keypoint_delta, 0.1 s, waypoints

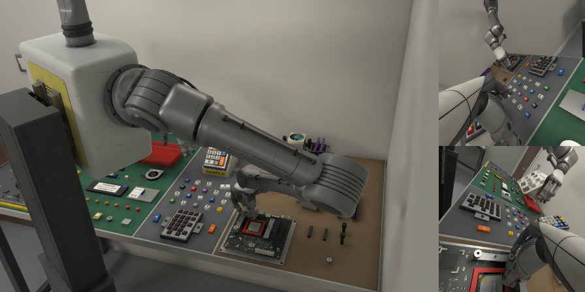R 17 844 1006, 0 100 2, -67 -2 74, 9, tips 17 32 123, 18 69 124, 7 47 79, -11 44 71. L -214 747 1274, 0 100 0, -76 0 65, 104, tips 9 10 133, 25 -112 135, 7 -113 135, -11 -113 131. Base. Camera 880, -4 51 86, 100 7 0

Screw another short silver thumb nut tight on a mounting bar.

R501498503502500513492500478t500500500i500500500m500500499r500500500 L500500500500500500500499500 B500500500
